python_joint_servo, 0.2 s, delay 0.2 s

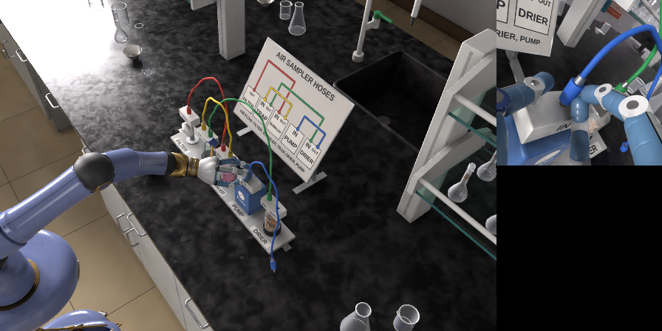R joints -10 60 27 84 45 -69 43, 767 174 991, 94 -30 -15, -29 -95 5, 19, tips 0 -36 149, 9 6 147, -4 3 146. Torso joints 542. Base. Camera 547 -766 2152, 15 64 -76, 97 -24 0
arm.servo_j([-0.177, 1.051, 0.475, 1.475, 0.793, -1.209, 0.757])
arm.gripper.move(0.019)
arm.move_thumb(0.000, -0.036, 0.149)
arm.move_index(0.009, 0.006, 0.147)
arm.move_middle(-0.004, 0.003, 0.146)
torso.move(0.542)
base.move(0.000, 0.000, 0.000)

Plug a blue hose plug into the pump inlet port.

arm.servo_j([-0.178, 1.049, 0.470, 1.474, 0.789, -1.212, 0.753])
arm.gripper.move(0.016)
arm.move_index(0.007, 0.004, 0.147)
arm.move_middle(-0.004, 0.000, 0.146)
